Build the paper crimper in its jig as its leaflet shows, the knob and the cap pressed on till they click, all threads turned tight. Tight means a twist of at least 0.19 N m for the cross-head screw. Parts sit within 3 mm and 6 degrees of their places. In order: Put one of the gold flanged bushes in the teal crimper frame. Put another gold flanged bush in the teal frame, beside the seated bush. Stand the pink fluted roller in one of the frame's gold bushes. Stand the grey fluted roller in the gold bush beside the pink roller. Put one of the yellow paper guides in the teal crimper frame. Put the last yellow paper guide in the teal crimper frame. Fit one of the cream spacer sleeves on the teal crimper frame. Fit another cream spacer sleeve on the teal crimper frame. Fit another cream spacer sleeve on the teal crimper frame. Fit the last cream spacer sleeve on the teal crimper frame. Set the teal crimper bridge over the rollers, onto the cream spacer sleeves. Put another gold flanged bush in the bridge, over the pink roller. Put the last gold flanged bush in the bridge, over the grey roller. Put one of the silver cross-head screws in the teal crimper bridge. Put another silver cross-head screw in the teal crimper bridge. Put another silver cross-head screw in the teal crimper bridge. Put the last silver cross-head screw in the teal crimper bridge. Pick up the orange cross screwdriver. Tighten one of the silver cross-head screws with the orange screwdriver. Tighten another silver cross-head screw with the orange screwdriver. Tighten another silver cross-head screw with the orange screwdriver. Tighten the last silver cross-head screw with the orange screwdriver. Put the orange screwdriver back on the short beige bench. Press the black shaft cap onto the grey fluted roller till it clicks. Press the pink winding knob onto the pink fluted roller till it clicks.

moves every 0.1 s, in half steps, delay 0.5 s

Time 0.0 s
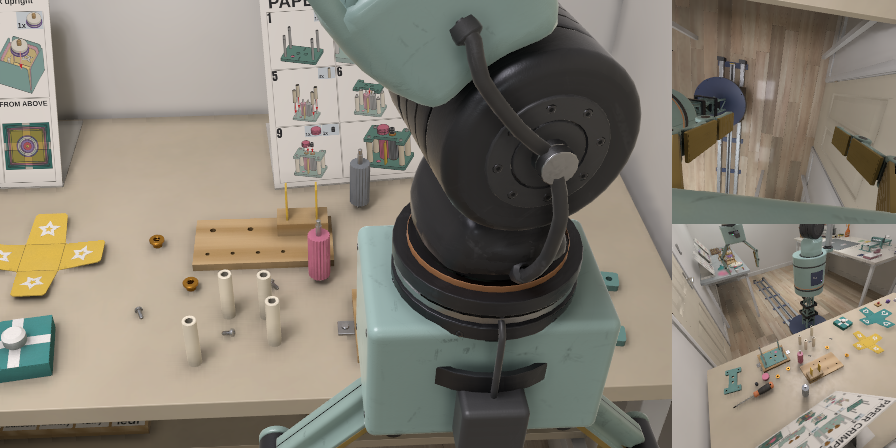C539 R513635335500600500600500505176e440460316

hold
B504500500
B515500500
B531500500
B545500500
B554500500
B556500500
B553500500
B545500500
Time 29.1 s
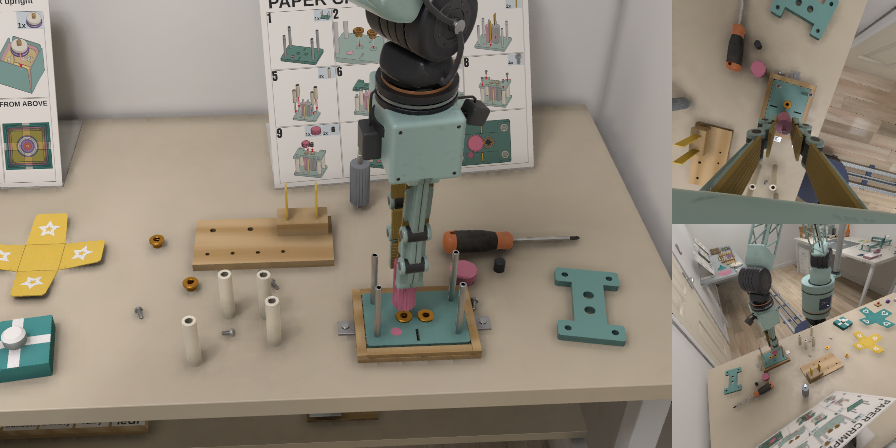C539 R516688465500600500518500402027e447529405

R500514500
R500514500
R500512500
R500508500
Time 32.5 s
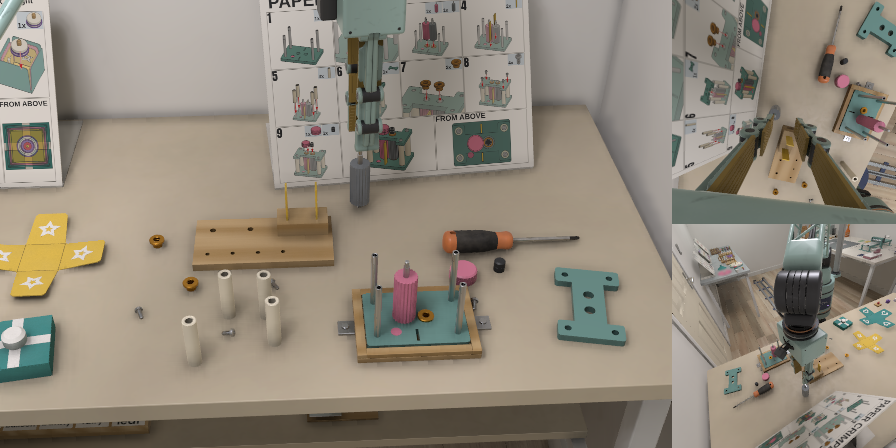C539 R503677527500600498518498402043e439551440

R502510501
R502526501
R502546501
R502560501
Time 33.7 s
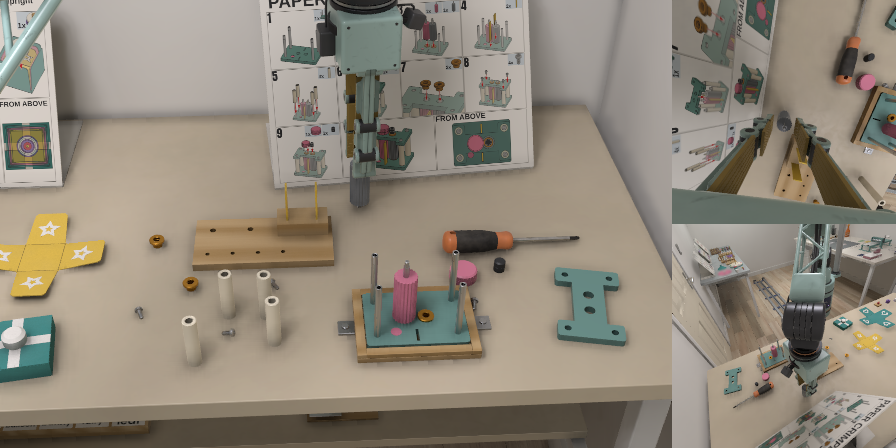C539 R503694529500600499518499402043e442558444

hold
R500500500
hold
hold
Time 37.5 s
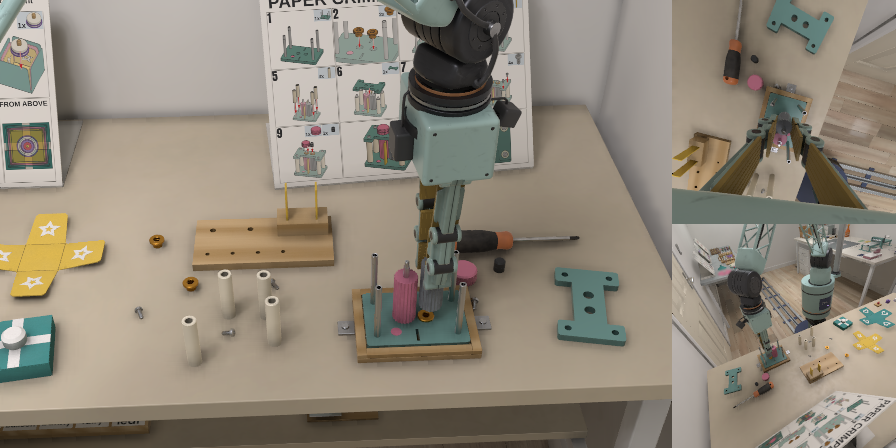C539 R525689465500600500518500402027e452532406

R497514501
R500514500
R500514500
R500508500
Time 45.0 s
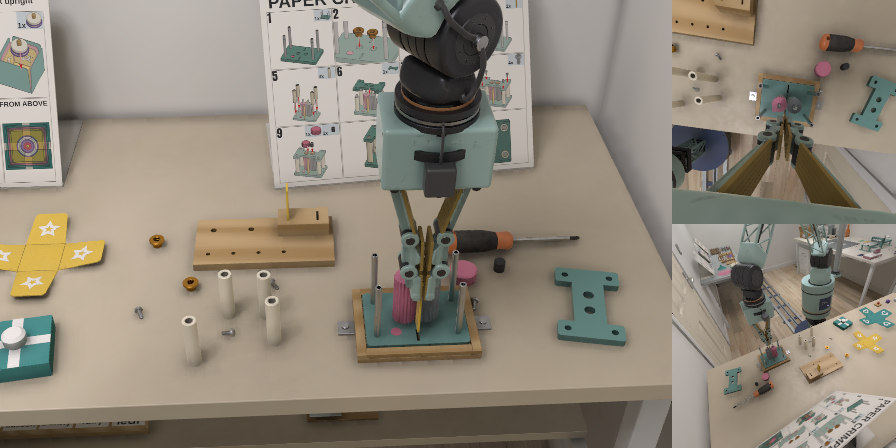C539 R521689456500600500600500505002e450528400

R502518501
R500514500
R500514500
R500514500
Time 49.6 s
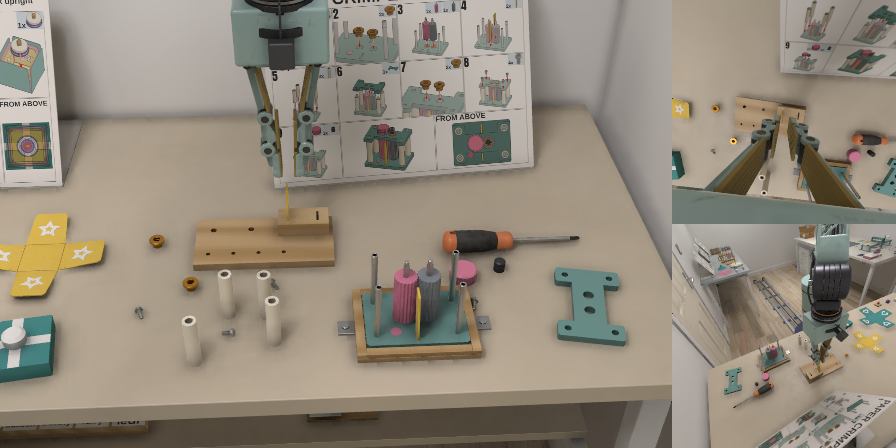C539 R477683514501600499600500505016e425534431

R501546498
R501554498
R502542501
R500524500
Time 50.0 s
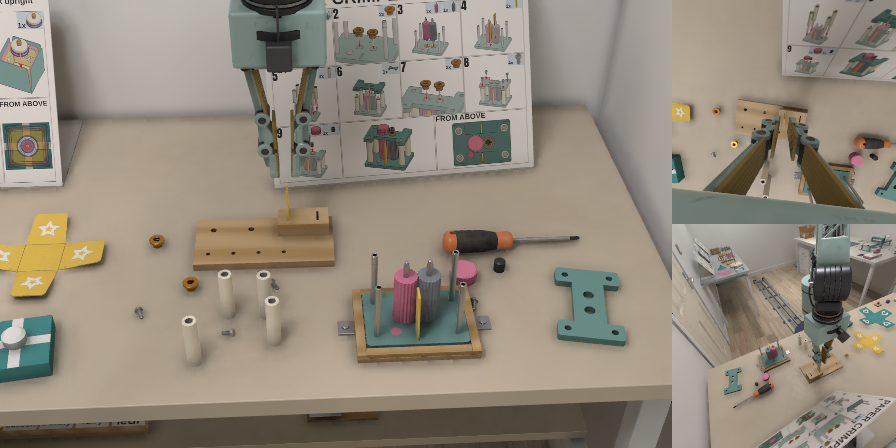C539 R476684514500600500600500505016e425533431

hold
hold
R500498500500502500484
hold
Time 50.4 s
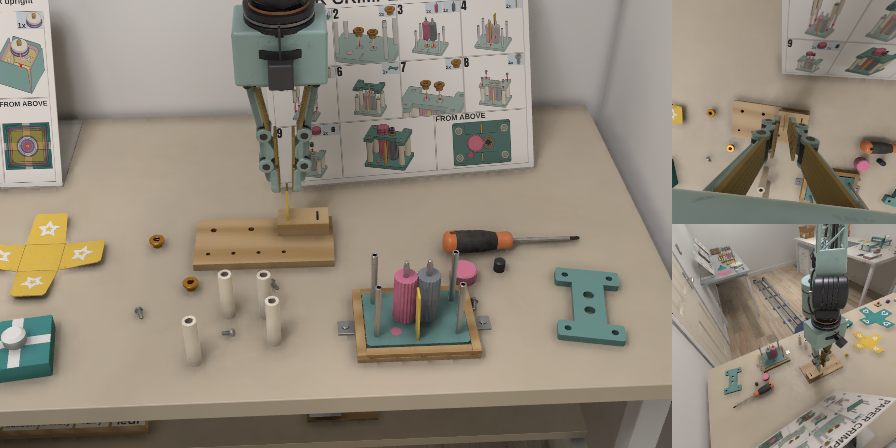C539 R477692514500600500600500505016e427537434

R500500500500500500500
hold
hold
hold
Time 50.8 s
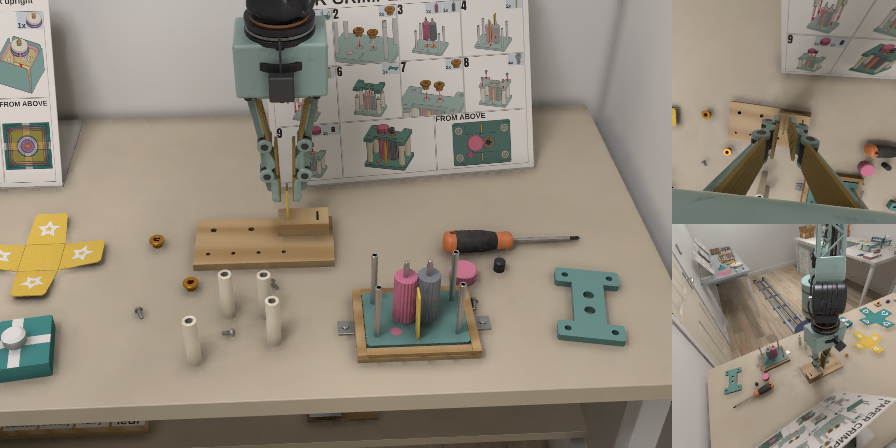C539 R477694514500600500600500505016e427538434

R500480500
R501458498
R508430491
R520422482
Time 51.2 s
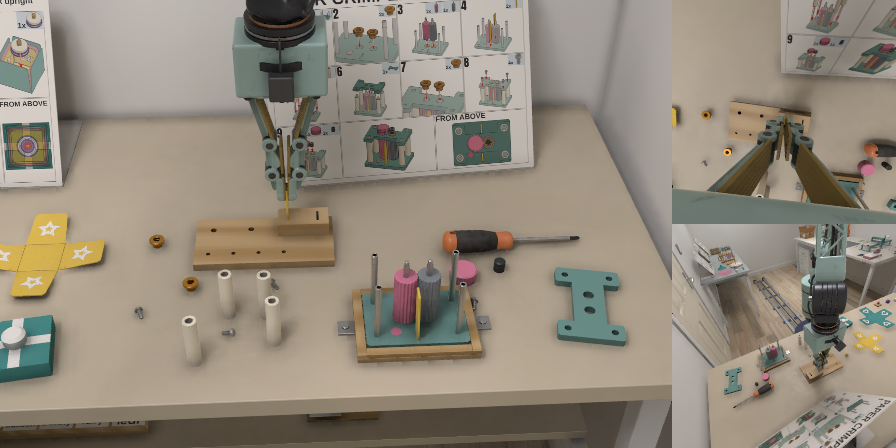C539 R477694514500600500600500505002e427538434

R546428458
R571448435
R587466421
R591470417
R592470415
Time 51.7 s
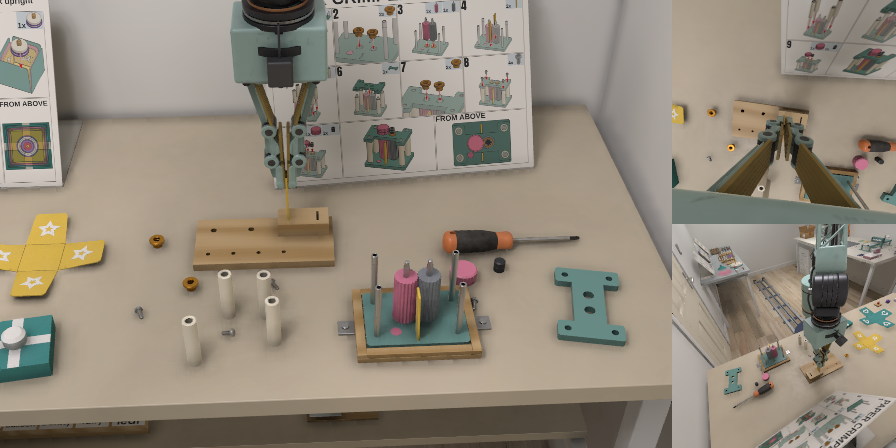C539 R478685513500600501600500505002e425532429

R591468417
R590470416
R588478420497498498500
R572512434
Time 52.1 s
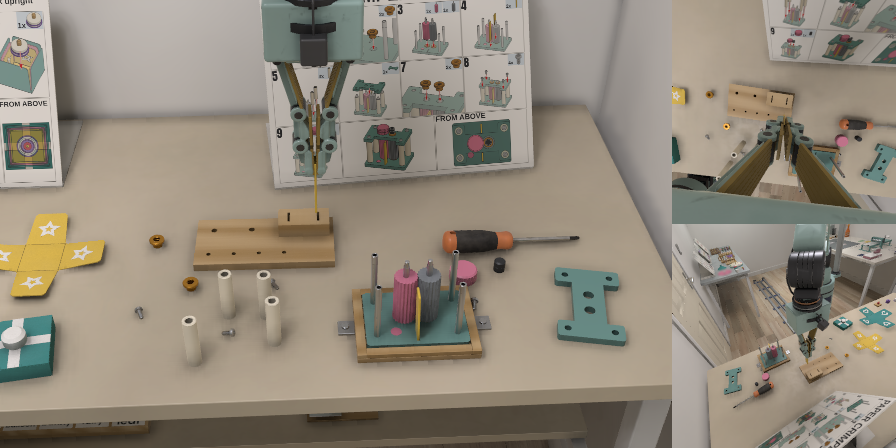C539 R492674500499600501600501505002e432527418

R552550452
R526584476
R509592493
R497580501
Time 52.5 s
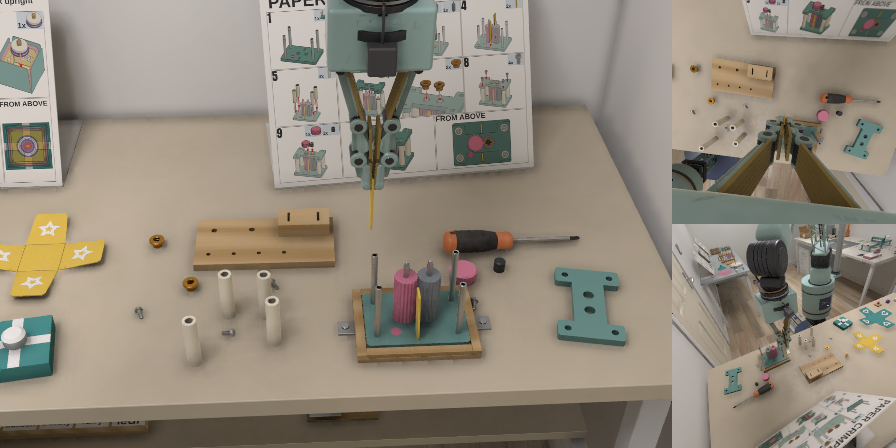C539 R511668483499600501600501505002e440525408

R497558501
R497528501
R499512502
hold
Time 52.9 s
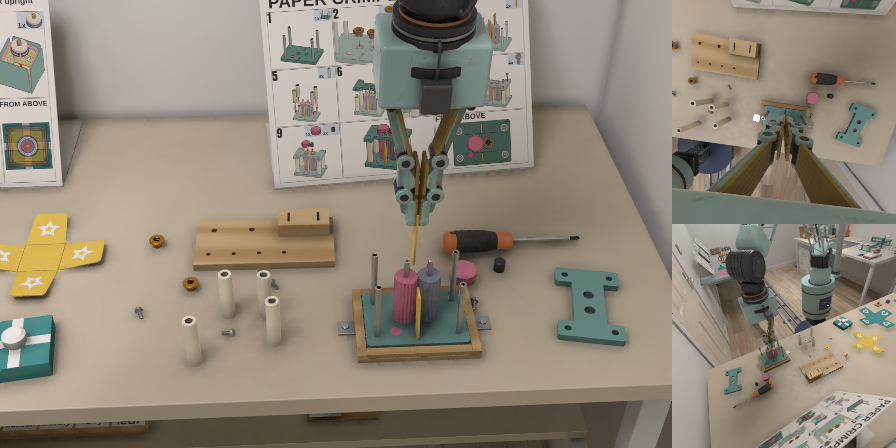C539 R520678474498600500600502506002e448531408

hold
R499506502
R499514502
R500518500
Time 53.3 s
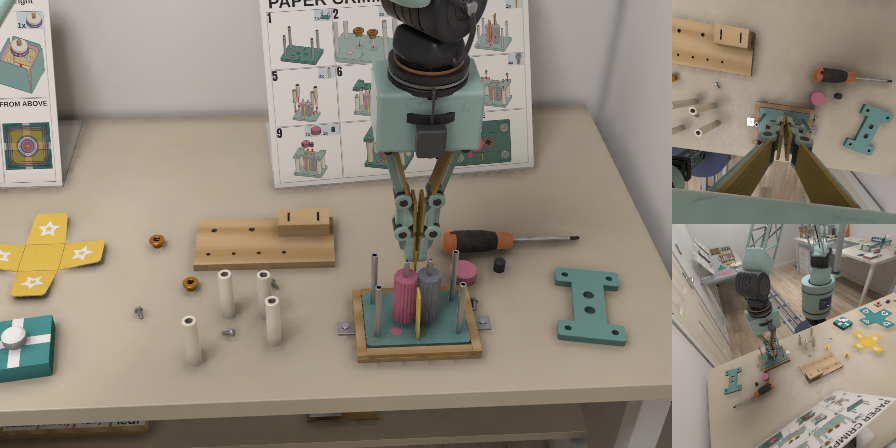C539 R520689474500600500600500506002e450534411

R500514500
R500512500
R500518500
hold
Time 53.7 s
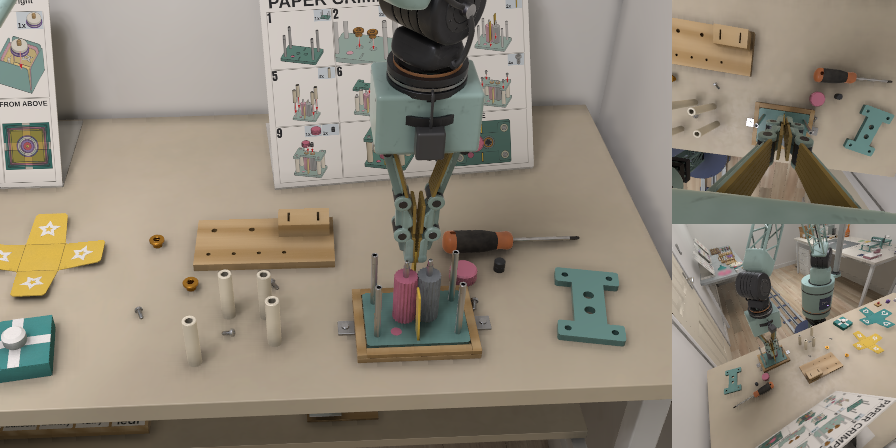C539 R520689474500600500600500506002e450534411

hold
R500510500
R500500500
R500490500
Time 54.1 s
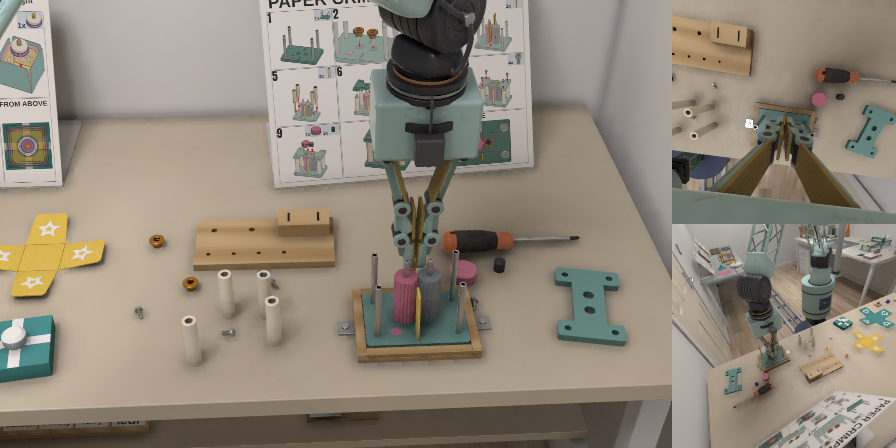C539 R520691474500600500600500506002e450535412

R500484500
R500484500
hold
hold
hold
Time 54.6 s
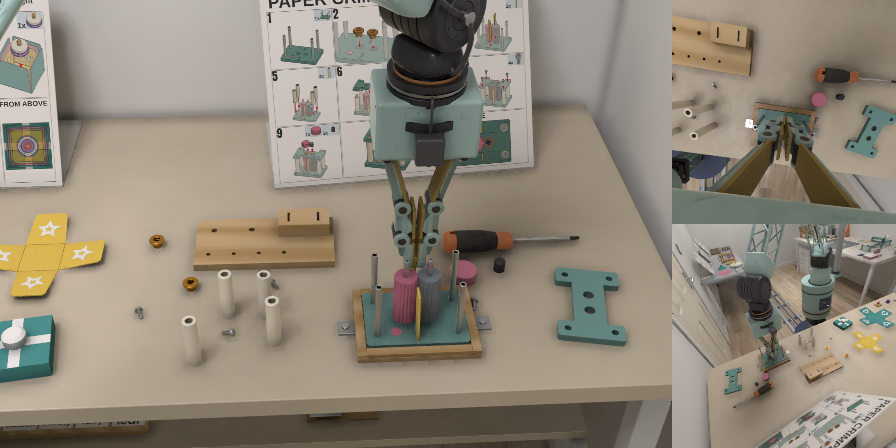C539 R520691474500600500600500506002e450535411

R500508500
R501514498
R501518498501502498500
R500514500
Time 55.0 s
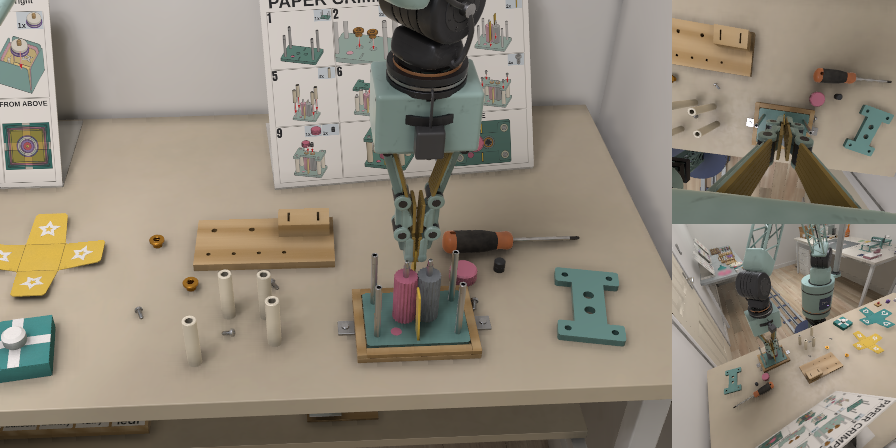C539 R520688474500600500600500506002e449534411

R500514500
R500514500
hold
hold
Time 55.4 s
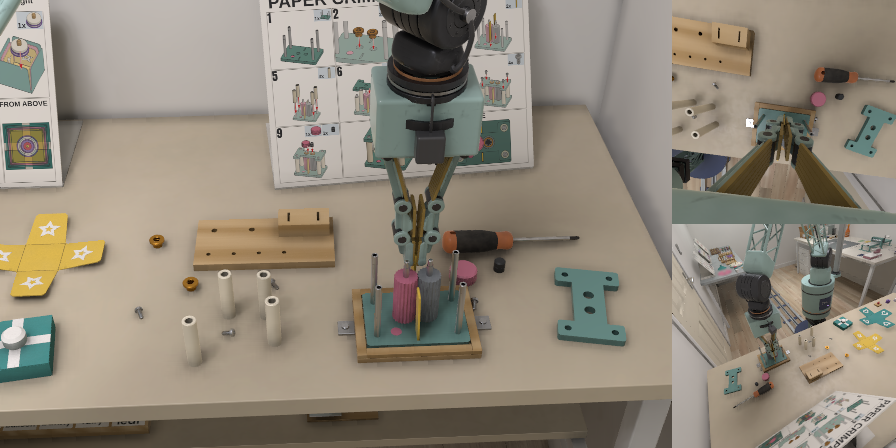C539 R520691474500600500600500505002e450535411

hold
R500502500500500500510
hold
R500500500499500502503
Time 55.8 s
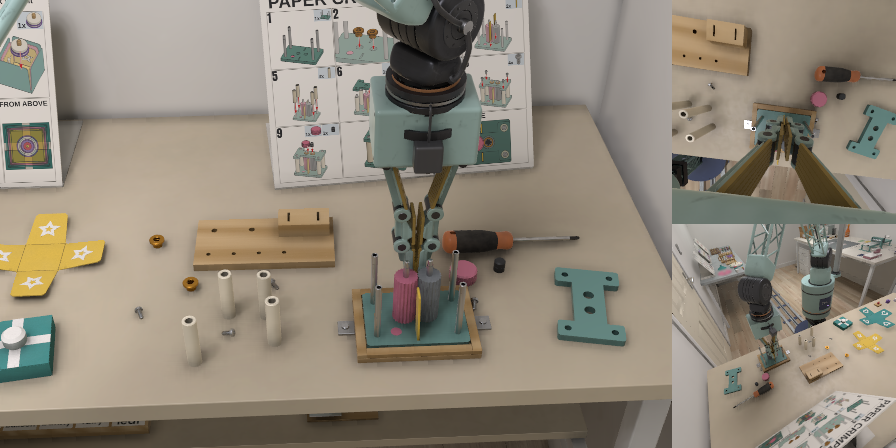C539 R520693474500600500600500505002e451535412

hold
R500500500
hold
R500500500500500500510
hold
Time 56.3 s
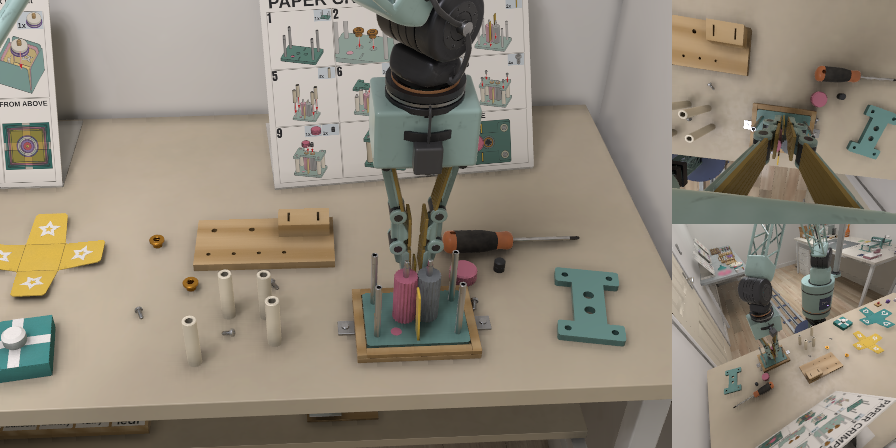C539 R520693474500600500600500505016e451536412

hold
hold
hold
hold
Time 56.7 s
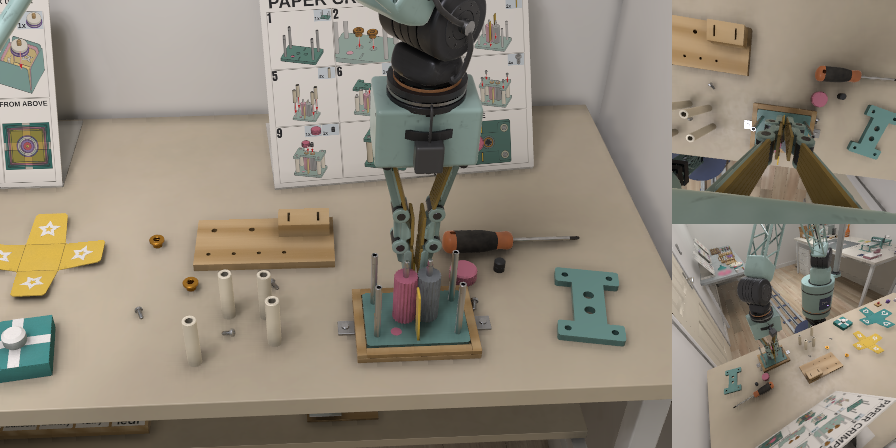C539 R520693474500600500600500505006e451536412

hold
hold
R500482500
R500462500
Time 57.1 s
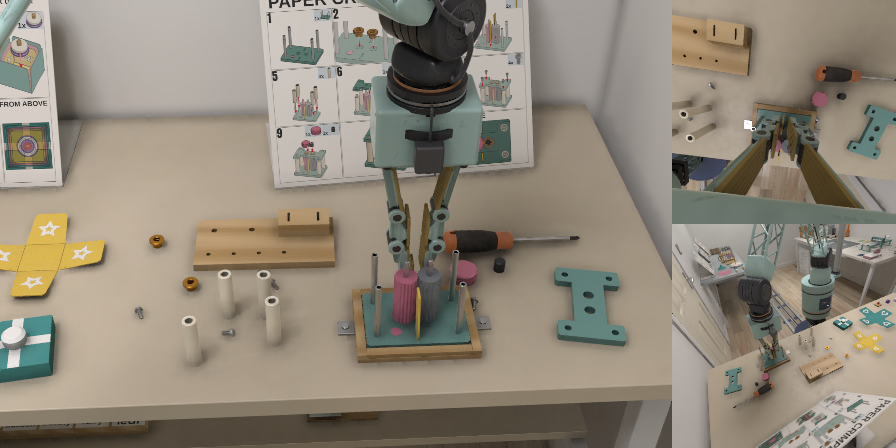C539 R520693474500600500600500505016e451536412

R498434499
R494424499500500500515
R465432488500506500500
R436454478500510500500
R408486466500514500500
R399508463499516502500
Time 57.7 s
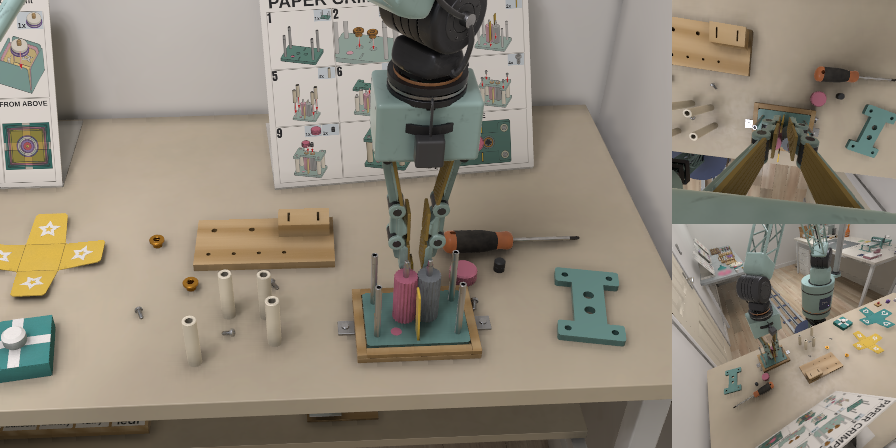C539 R520688474500600500600500505016e449532410

R393524461498518503500
R392526463498518503500
R393530461498518503500
R399530463498518503500
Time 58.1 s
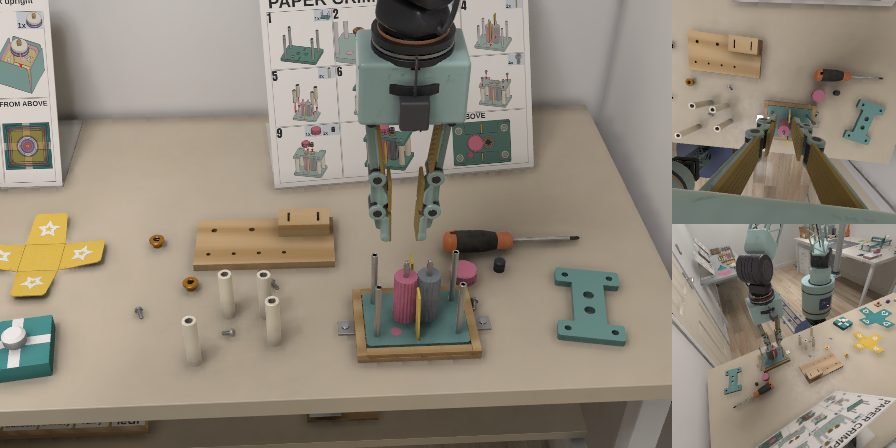C539 R511676471501600501600499500031e438522404

R421530472498514503500
R449526481498508503500
R476516493
hold
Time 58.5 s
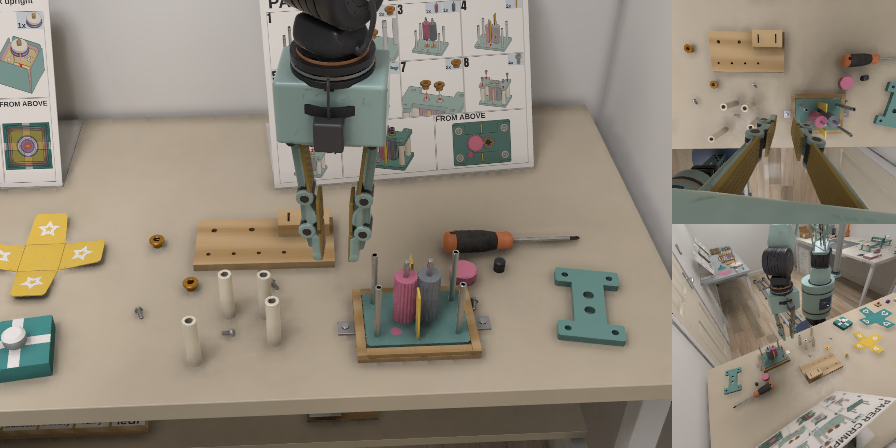C539 R489681463501600501599499487031e427514400

hold
hold
R501528498
R501552498
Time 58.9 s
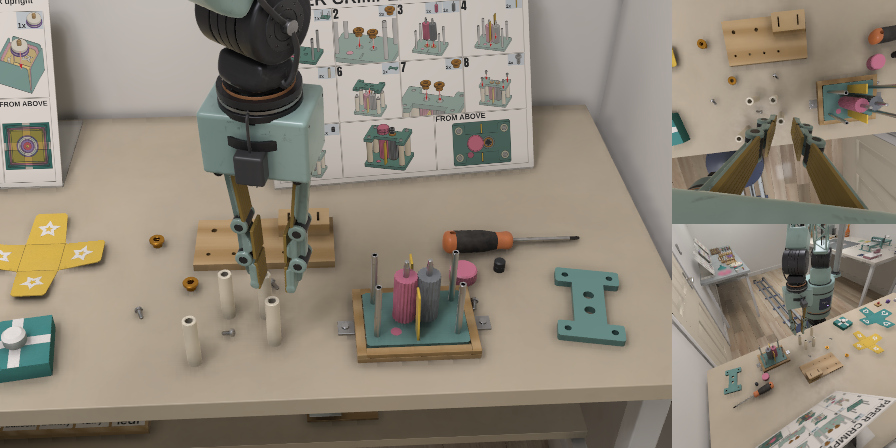C539 R475687458502600501598498479031e423512400

R503564499
R500548500
R498526499500500500500
R500510500
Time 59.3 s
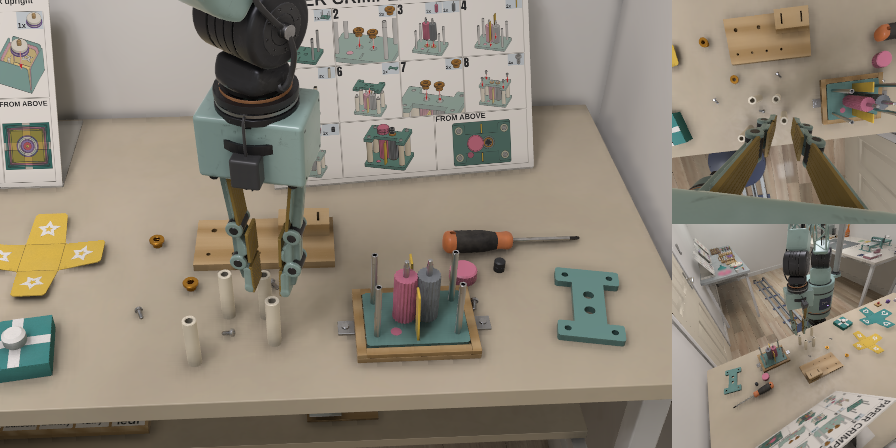C539 R474687458500600500598500479031e424513401

hold
R500500500500500500479
hold
R500500500
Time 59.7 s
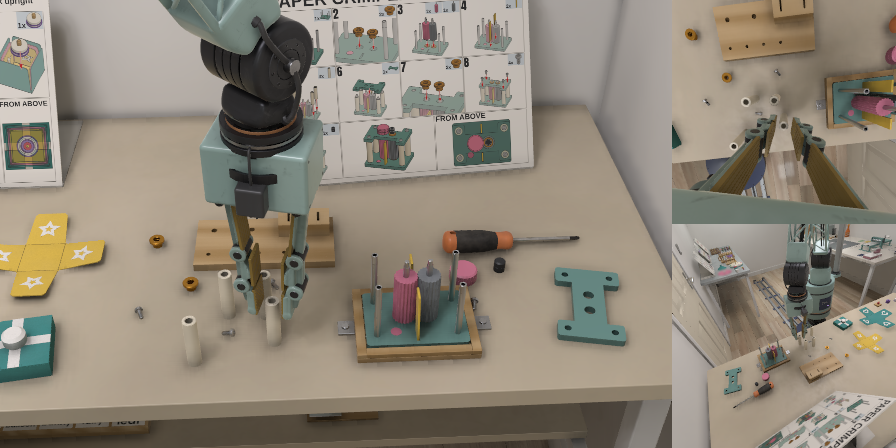C539 R475698458500600500598500479031e429518406

hold
hold
hold
hold
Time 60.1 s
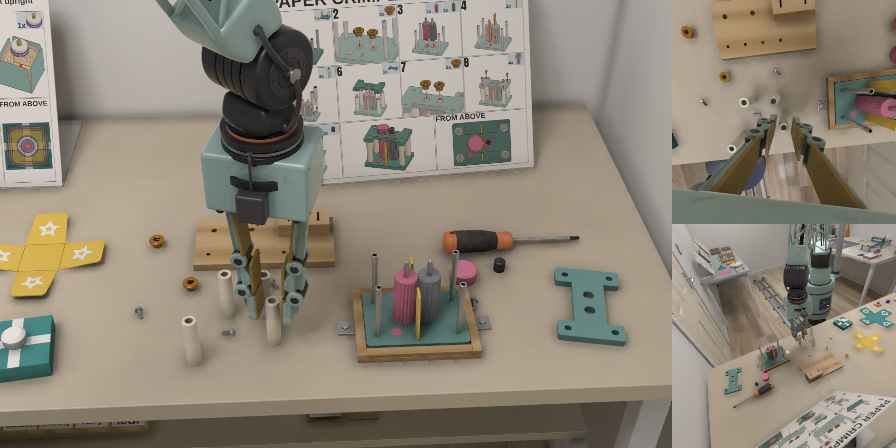C539 R475698458500600500598500479030e429518406

hold
R500482500
R503464499
R517440499
R535430500
R559428498
R580432499
